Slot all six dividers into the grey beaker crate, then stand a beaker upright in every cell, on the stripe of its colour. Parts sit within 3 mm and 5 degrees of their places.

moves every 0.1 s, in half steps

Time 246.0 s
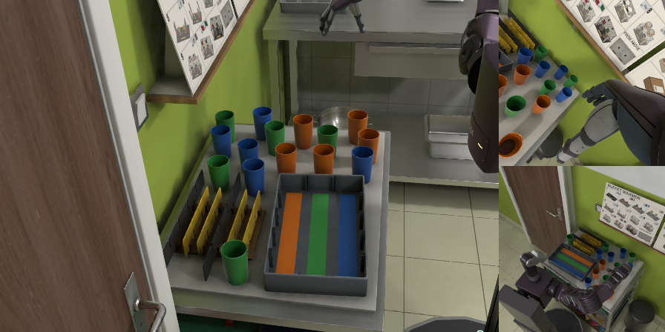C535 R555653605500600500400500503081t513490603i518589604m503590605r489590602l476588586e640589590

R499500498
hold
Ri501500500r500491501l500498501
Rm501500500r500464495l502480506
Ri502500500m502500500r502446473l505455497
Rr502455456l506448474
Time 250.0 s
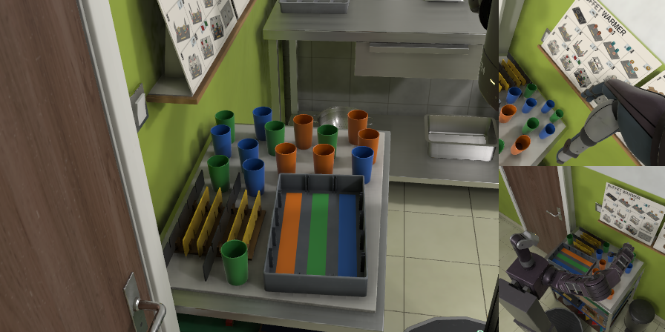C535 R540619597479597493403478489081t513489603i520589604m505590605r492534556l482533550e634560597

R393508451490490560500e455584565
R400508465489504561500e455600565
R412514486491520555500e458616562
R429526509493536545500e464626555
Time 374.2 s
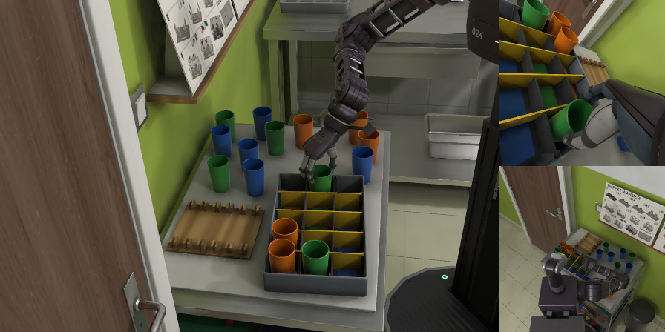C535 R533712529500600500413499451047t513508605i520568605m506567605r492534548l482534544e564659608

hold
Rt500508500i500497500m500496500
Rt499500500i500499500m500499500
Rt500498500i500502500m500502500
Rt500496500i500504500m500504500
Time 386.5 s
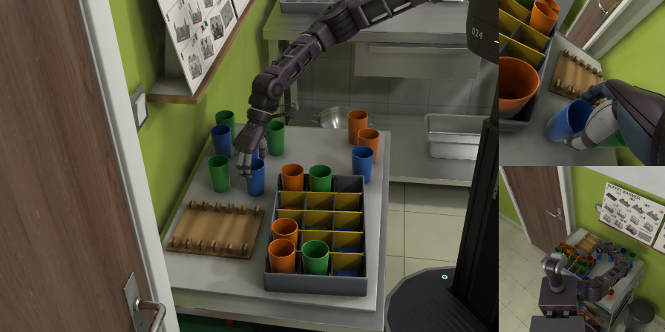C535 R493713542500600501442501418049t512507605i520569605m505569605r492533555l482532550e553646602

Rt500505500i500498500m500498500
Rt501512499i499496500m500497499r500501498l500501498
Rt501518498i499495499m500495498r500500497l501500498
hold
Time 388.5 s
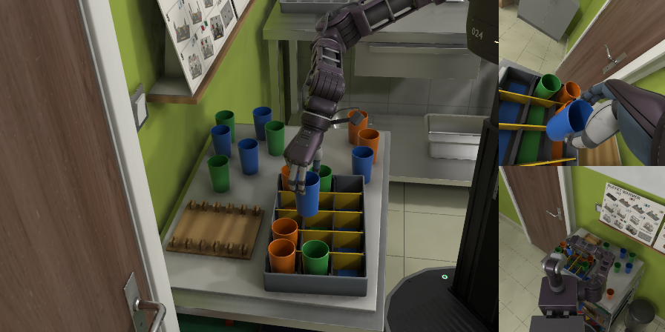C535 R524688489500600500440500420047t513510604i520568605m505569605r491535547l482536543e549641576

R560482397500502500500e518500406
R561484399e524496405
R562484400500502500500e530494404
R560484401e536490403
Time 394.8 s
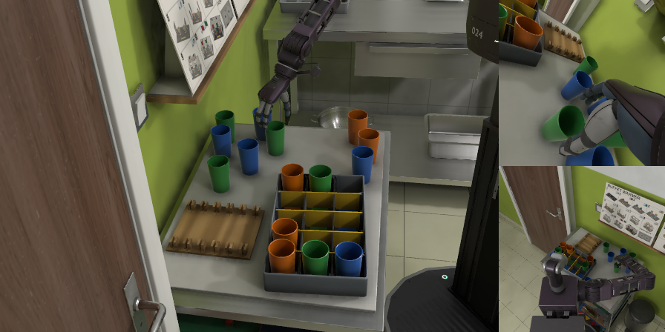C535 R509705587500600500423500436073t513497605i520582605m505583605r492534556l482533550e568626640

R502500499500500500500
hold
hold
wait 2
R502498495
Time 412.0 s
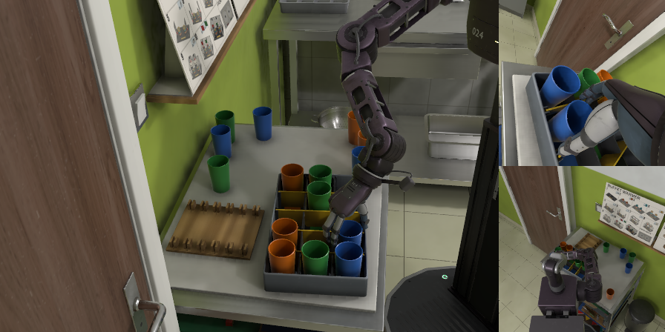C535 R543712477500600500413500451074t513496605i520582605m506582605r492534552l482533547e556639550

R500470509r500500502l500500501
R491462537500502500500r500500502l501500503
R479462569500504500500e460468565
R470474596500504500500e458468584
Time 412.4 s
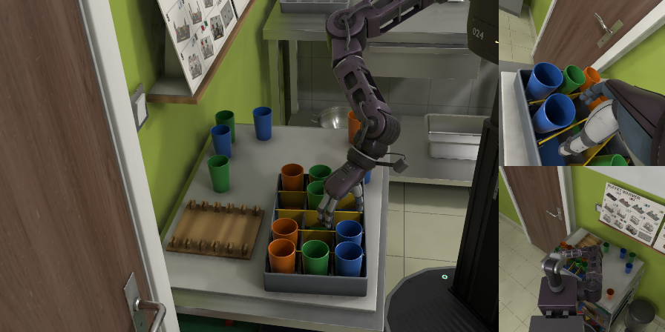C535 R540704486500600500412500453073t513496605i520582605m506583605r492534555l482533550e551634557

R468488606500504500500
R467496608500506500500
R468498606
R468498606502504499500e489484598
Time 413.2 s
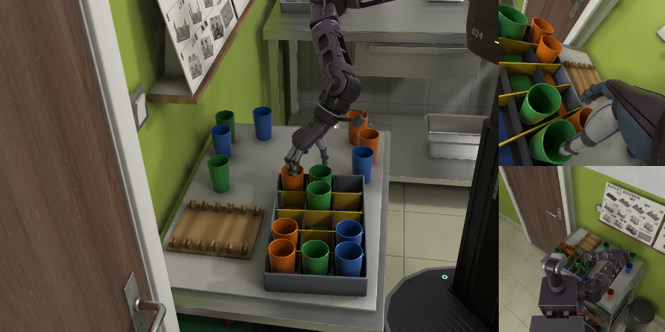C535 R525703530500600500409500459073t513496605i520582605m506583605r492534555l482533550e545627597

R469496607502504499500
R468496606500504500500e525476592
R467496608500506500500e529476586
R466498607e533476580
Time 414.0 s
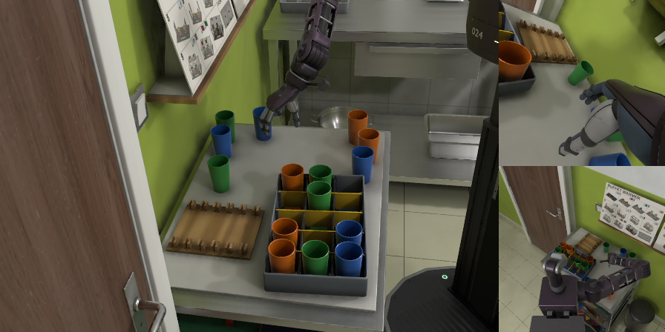C535 R511702574500600500406500465073t513496605i520582605m506583605r492534555l482533550e557619629

R467498608500506500500
R468496606500506500500
R468496606500506500500
R467498604
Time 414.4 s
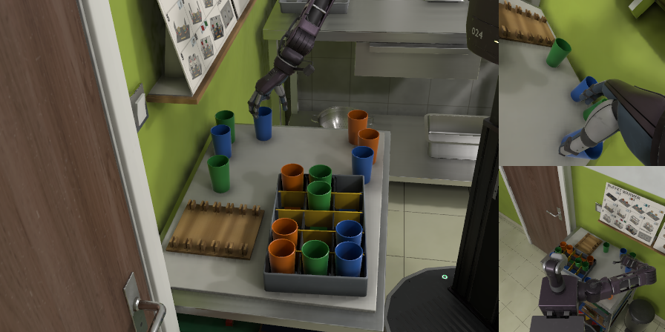C535 R504702595500600500405500469073t513496605i520582605m506583605r492534555l482533550e565617638

R470502596500504500500
R478512566501504502500
R491522533
R498518510
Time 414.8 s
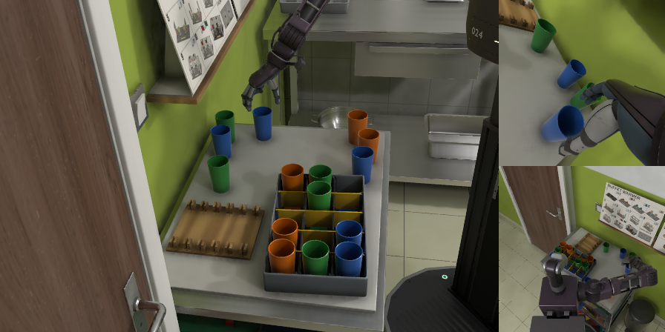C535 R501705608500600500404500470073t513496605i520582605m506583605r492534555l482533550e567617640

hold
hold
hold
R500518496t500504500i500494500m500495500
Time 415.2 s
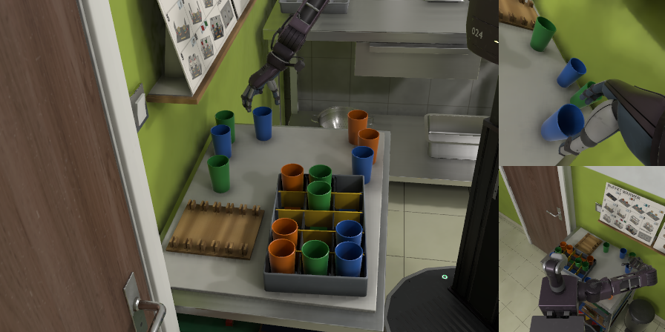C535 R500706608500600500404500470073t513496605i520582605m506583605r492534555l482533550e566617640

R497536495501500497500
R497540495i500494500m500495500
R500528496t500503499i500494500m500495500
R502514499t500503500i500494500m500495500
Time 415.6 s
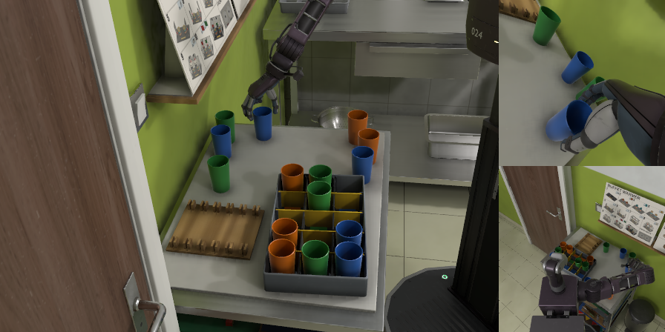C535 R500713607501600500404501470061t513501605i520574605m506576605r492534555l482533550e564621637

R504504498t500504500i500494500m500495500
Rt500505500i500494500m500495500
Ri500494500m500495500
Rt500504500i500495500m500495500
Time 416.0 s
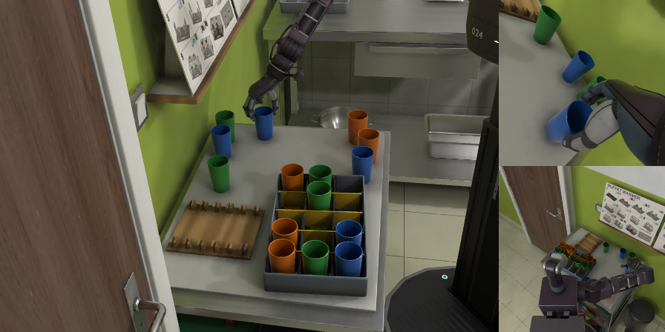C535 R500713607501600500404501470051t513505604i520568605m506570605r492534555l482533550e564622636

Rt500499500i499500500m500495500
Rt500502500i499499500m500499500
Rt500509500i499496500m500498499r499500499l500500499
Rt500516499i500493500m500496499r500500497l500500498
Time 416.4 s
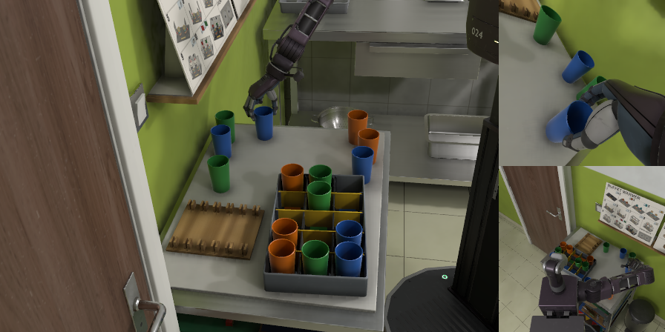C535 R500713607501600500404501470049t513506605i520567605m506568605r492534555l482533550e564622636

Rt500517499i500492500m500494499
R502496499i499490499m499492499l500500498
R504486498t501516498r500500498l500500498
R506470493r500500498
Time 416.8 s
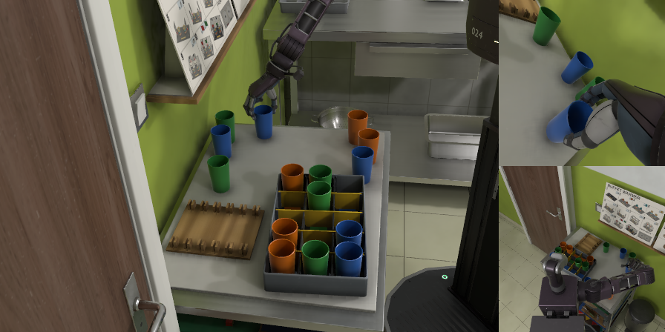C535 R500711607501600500404501470047t512508605i520567606m505567605r492534552l482533547e564621637

R519452474500494500500r500500498l501500498
R533442452500490500500
R546450428500484500500r500500498l500501498
R555464415500482500500
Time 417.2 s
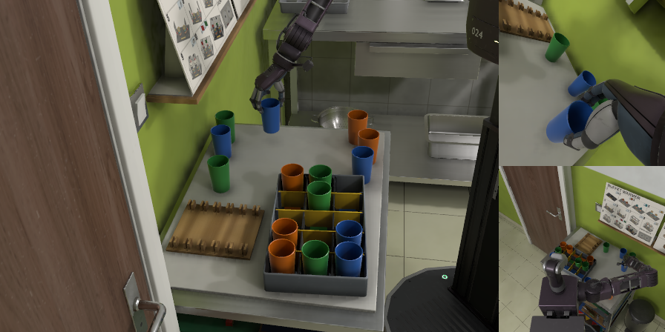C535 R506701597501600501407501463047t512508604i520567606m505567605r492533550l482534545e567617641

R558474407500480500500
R558476407500480500500r499501499l500500498
R559476408500480500500
R560476408500480500500
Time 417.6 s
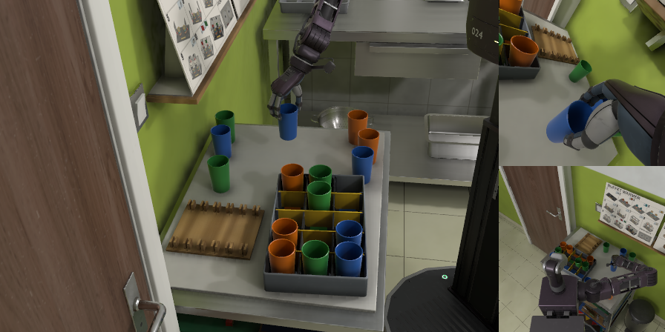C535 R518696578500600501413501451047t512508604i520567606m505567605r491534548l482534543e567617640

R560476408500480500500
R560476408500480500500r500501499l500501500
R559474408497480499500e469498466
R559476408499480498500
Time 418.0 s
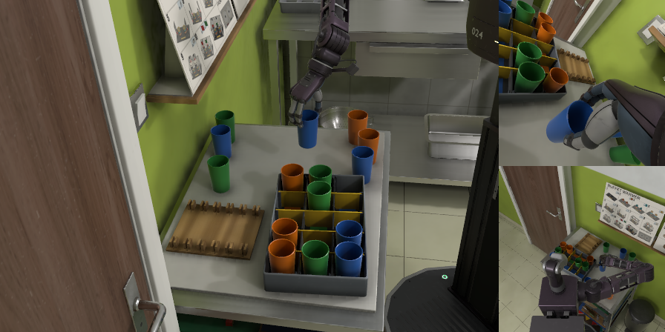C535 R530692560500600500421500439047t512508604i520567606m505567605r491535548l482535543e562618635

R558476407500480500500
R558476407500480500500
R558476407500480500500
R559476408499480498500e459498431
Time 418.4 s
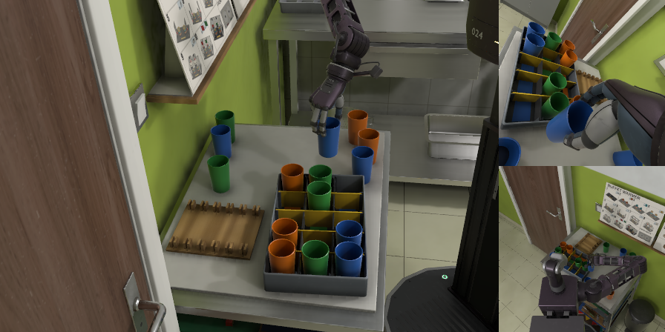C535 R541687542500600501430500429047t512508604i520567606m505567605r492535548l482535543e553619623

R558478411499482498500
R554482417500482500500
R537500443500488500500
R520516471498494501500
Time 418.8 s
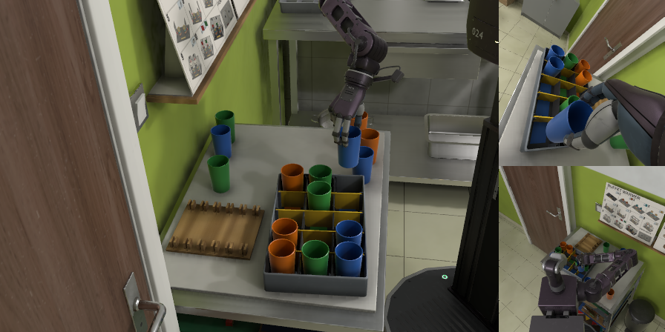C535 R550685528500600501437501422047t512508604i520567606m505567605r492535547l482535543e547620609

R507516490
hold
R504500498
hold
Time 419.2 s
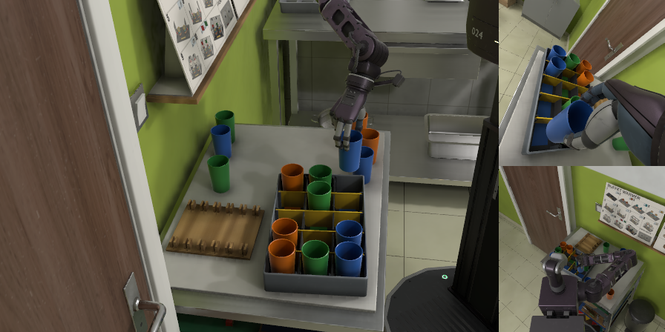C535 R550687527500600500438500422047t512508604i520567606m505567605r492535547l482535543e546621608

hold
R501514497
R501534497502498499500
R501564497e503534488
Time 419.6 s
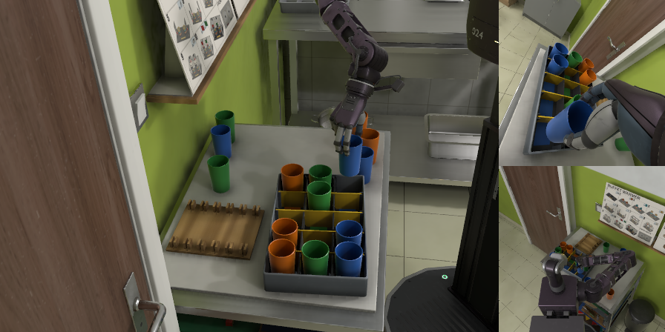C535 R550691527500600500438501421047t512508604i520567606m505567605r492535547l482535543e547623607

R500586496e505546482
R501592497
R502580499
R504558498
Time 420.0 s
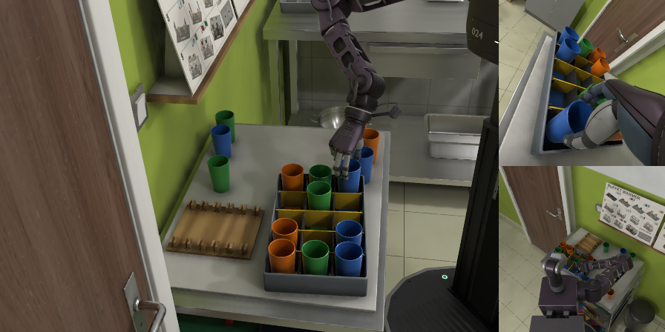C535 R550709527501600501438501421047t512508604i520567606m505567605r492535547l482535543e548633604

R504536498
R502516499
hold
hold
hold
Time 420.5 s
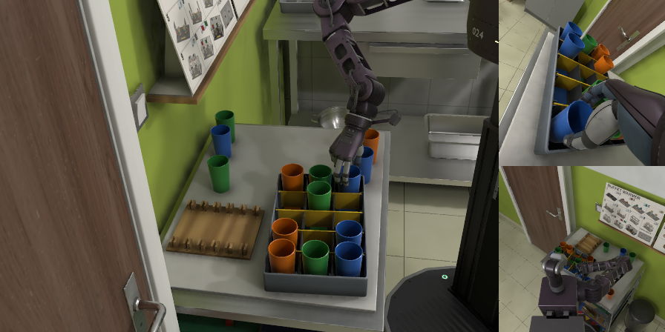C535 R550712527500600500438501421047t512507604i520566605m505567605r492535547l482535543e549636603

Rt500508500i500495500m500496500
Rt499500500i500499500m500499500
Rt500498500i500502500m500502500
Rt500496500i500505500m500505500
Rt500491500i500513500m500513500r500500501l500500501
Rt500488500i500515500m500514500r500500503l500500503
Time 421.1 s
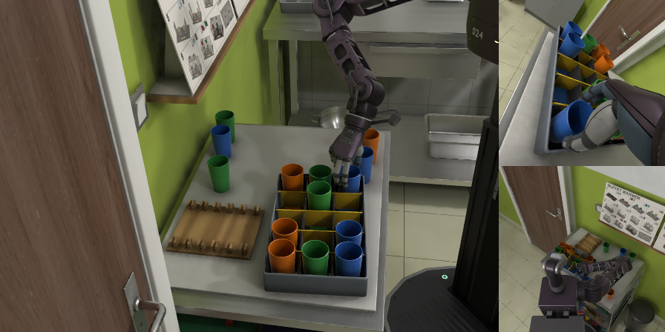C535 R550712527500600501438501421057t512502605i520572606m505572606r492535548l482535543e549637603

Rt500493500i500511500r500499503l500499503
Rt500499500r500499506l501498505
R503490496i500500499r500499504l500499503
R501478497r500499504
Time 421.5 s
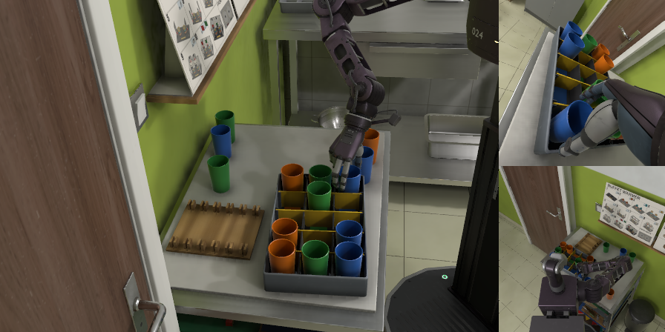C535 R550711527501600501438501421074t512496605i520583606m505582605r492534553l482533548e549636603

R494456501500502500500m501500500r500500502l500500501e492468506
R480430505500506500500l501499502e489450514
R457428511500512500500e491444524
R430446520501520502500e496452524
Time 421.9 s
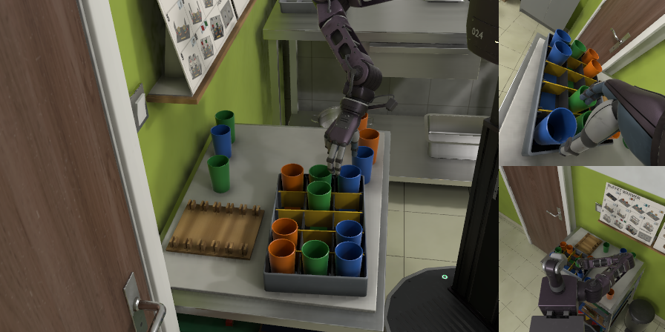C535 R546700528500600500435501424073t512497605i520582605m506582605r492534555l482533550e547628606

R408474525501524502500
R400496527500528500500
R397510526500528500500
R397512526500528500500
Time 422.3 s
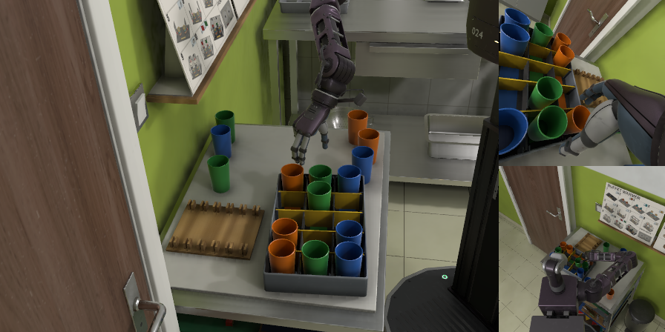C535 R526698533501600500422501437073t512497605i520582605m506582605r492534555l482533550e547624609

R398514528501528502500
R396512529501528502500
R398514528501528502500e493502475
R398514528500528500500e492504468
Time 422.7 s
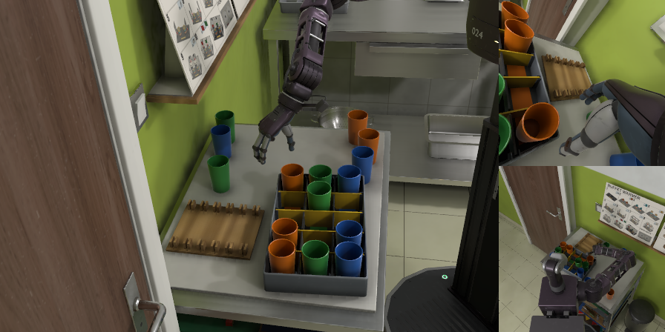C535 R505701539501600501412501453073t512497605i520582605m506582605r492534555l482533550e546624606

R398514528501528502500e490506460
R398512528501528502500e491512453
R400512527499528503500e492516444
R406512526499526503500
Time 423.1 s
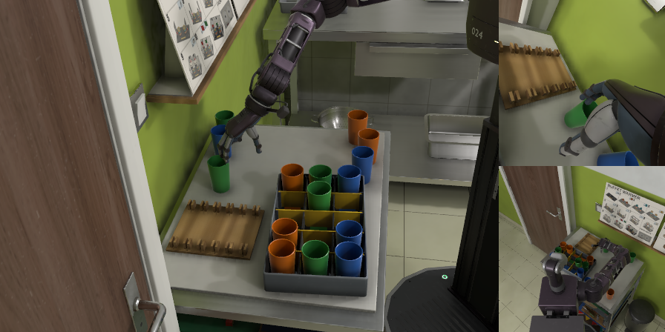C535 R484704545501600500404501471073t512497605i520582605m506582605r492534555l482533550e545626596

R420510522501522502500
R443508516501516502500
R468504508501510502500
R488502503
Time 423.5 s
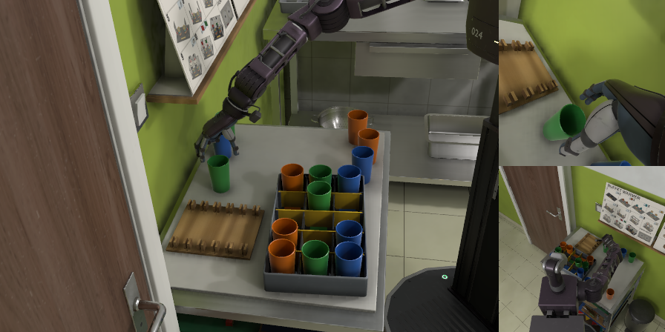C535 R471706548501600500402501483073t512497605i520582605m506582605r492534555l482533550e545631586

hold
hold
hold
R504518498t500504500i500493501m500495500
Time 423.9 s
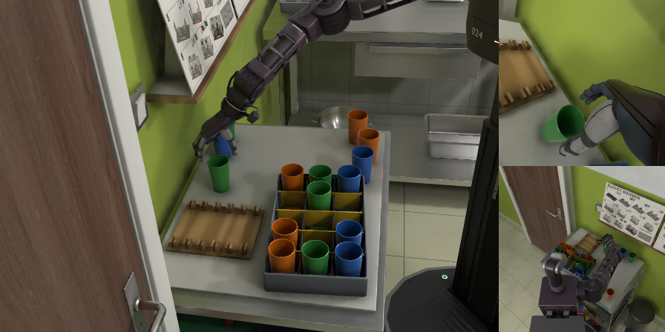C535 R470706549500600500401500483073t512497605i520582605m506582605r492534555l482533550e545632585

R505534497
R505536497t500504500
R504526498t500504500i500496500m500495500
R502514499t500504500m500495500
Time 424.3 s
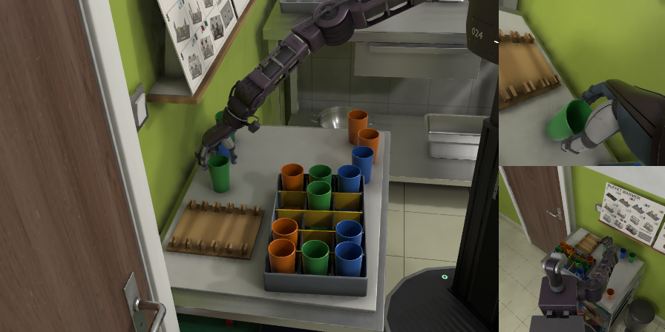C535 R471713548500600500401500483061t512502605i520574606m506576605r492534555l482533550e547637580

Rt500504500i500497500m500495500
Rt500504500i500496500m500495500
Rt500504500i500496500m500495500
Rt500504500i500496500m500495500
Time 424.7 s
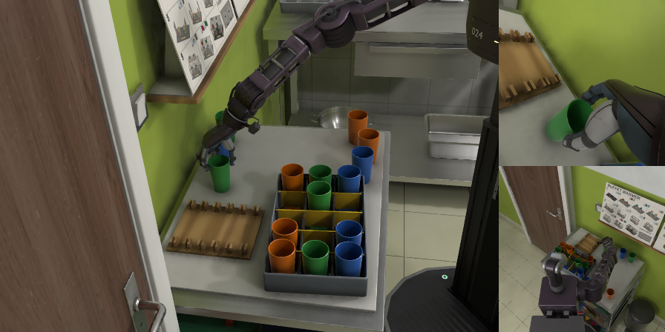C535 R471713548500600500401500483051t512506605i520570606m506570605r492534555l482533550e547638579

Rt500503500i500496500m500495500
Rt500499500i500496500m500499500
R504496500t500501500i500500499
Rt500507500i500499500m500497499r500500499l500500499
Rt501515499i499496500m500494499r500500497l500500498
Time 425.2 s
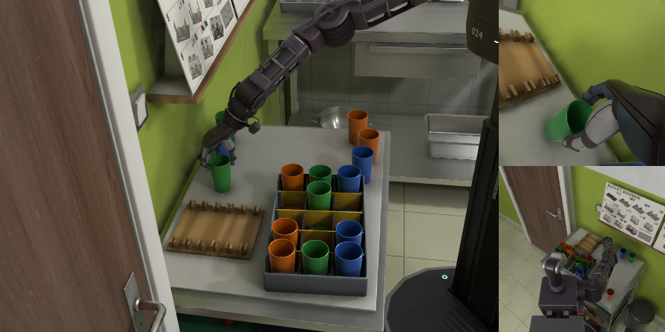C535 R471713548500600500401500483050t512506605i520569605m506569606r492534555l482533550e547637580

Rt501517498i499494499m499492498l501500498
Rt501515498i499493499l501500498
Rt501515498i500491499m500490498r500500498l501500498
Rr500500498
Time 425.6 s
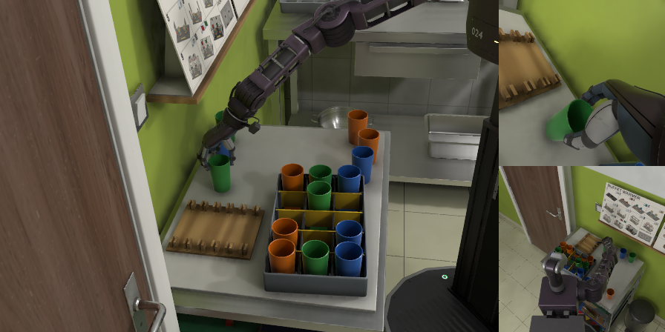C535 R471713548500600500401500483047t513508604i520568605m505568605r492534552l483533547e547637580

Rt500515498r500500498l500500498
R504488498
R506474495t500516498i499493499m499492498r500500498l500500498
R520460477500496500500
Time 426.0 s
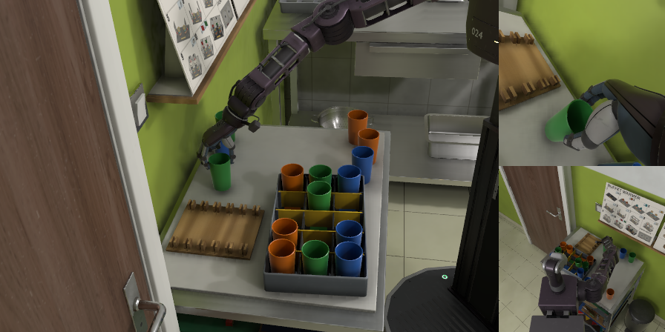C535 R471711548500600500401500483047t512508604i520567605m506567605r492534550l482533545e546636582

R543456451500490500500
R559456428500486500500r500501498l500501499e488452521
R569458417500484500500e490458507
R572462413500482500500e492470497
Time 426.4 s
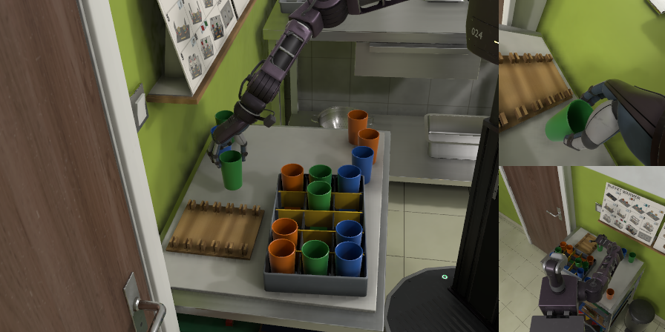C535 R481703536500600500403500475047t512508604i520567605m505567605r492534548l482533544e544627586

R574464412500482500500e495476489
R574464412499482498500e495476480
R571462411499484498500
R571464411499484498500
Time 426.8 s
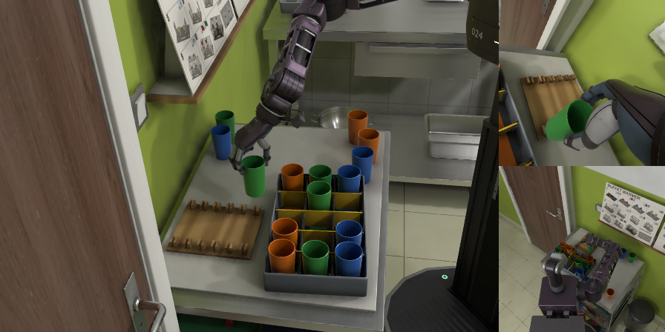C535 R495695518500600500407500463047t512508604i520567605m505567605r492534548l482534544e543622582

R572464413500482500500
R572464413502482499500e502480457
R571462411500482500500e503478450
R572464413500484500500e506478446
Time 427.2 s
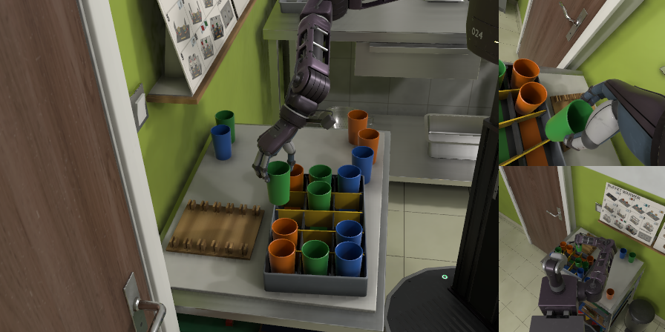C535 R508688501500600500412500453047t512508604i520567605m505567605r492534548l482534544e543618574

R574464412500482500500
R572470413500484500500
R567484418500484500500
R554504435500488500500
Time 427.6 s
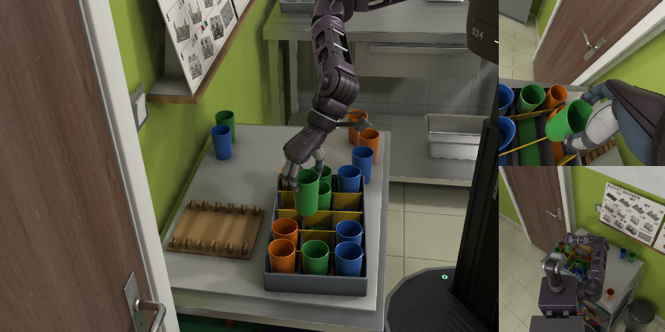C535 R522683484500600500418500443047t512508604i520567605m505567605r492534548l482534544e545617562

R530522464500492500500
R512526488e507514486
R502516499e503504496
R503504501
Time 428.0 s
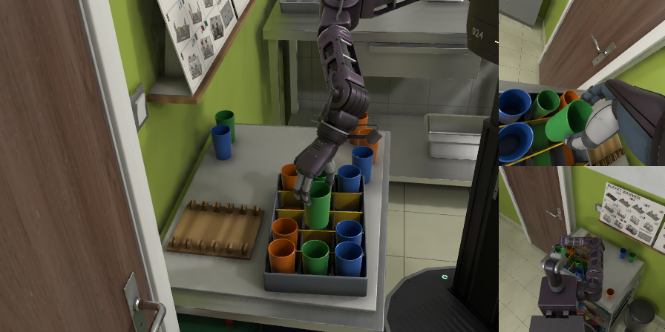C535 R526687479500600500420500440047t512508604i520567605m505567605r492534548l482534544e547619557

hold
hold
R502514499
R502534499
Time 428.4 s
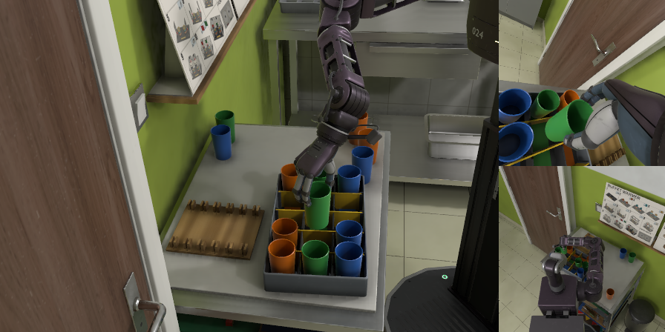C535 R526688479500600500420500440047t512508604i520567605m505567605r492534548l482534544e547620557

R502564499
R502584499
R502590499e520556482
R504580498e522548481
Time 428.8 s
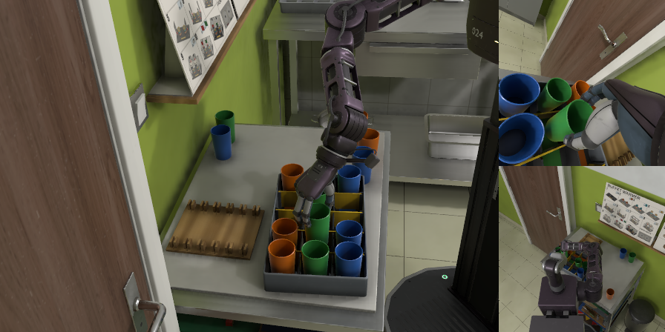C535 R526703479500600501420501440047t512508604i520567605m505567605r492534548l482534544e550630554

R504556498
R503534501
R503514501
hold
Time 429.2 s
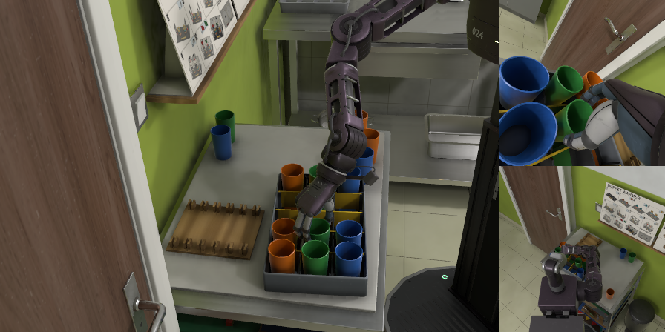C535 R526712479500600500420500440047t512508604i520567605m505567605r492535548l482534544e553635552

hold
R502498499t500512499i500495500m500494499r500501499l500501499
Rt500504500i500498500m500498500r500501500l500501500
Rt500499500i500501500m500501500r500499500l500500501
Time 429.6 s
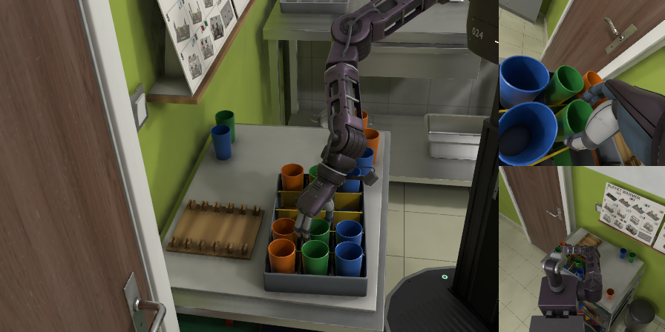C535 R526712479500600500420500440048t512507604i520568605m505568605r492535548l482534543e553635552

Rt500497500i500503500m500503500r500499500l500499501
Rt500495500i500505500m500505500l500499500
Rt500487500i500514500m500515500r500500503l501499502
Rt500491500i500512500m500512500l500499503
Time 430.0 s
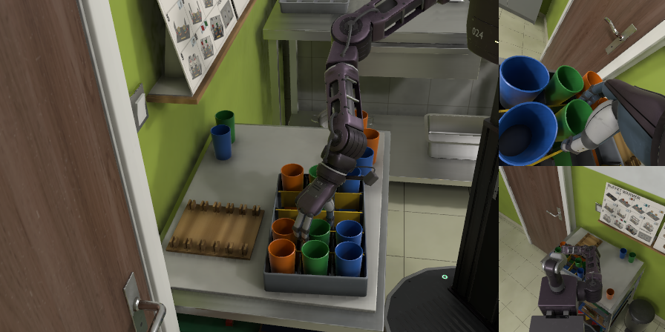C535 R526712479500600500420500440067t512498605i520578606m505578606r492534549l482533545e553635552

Rr499501505
R502496499i500502500r500500504l500500502
R502484499t500501500r500500504
R503464501r500499503l501500501
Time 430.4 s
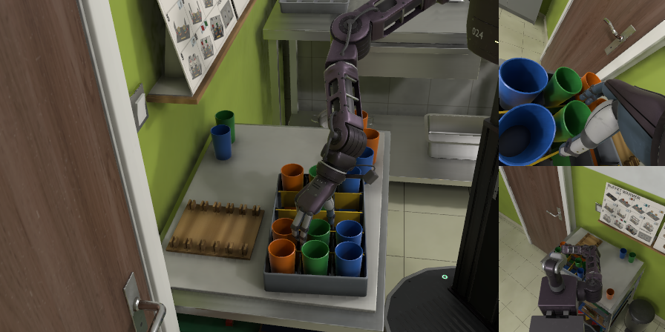C535 R526710479500600500420500440074t512496604i520582605m505582605r492534554l482533547e553635553

R500434504500502500500l500500501
R496414515499504498500l500500501e472442529
R479430545500510500500l500500502e469448548
R463462577500518500500e471468566
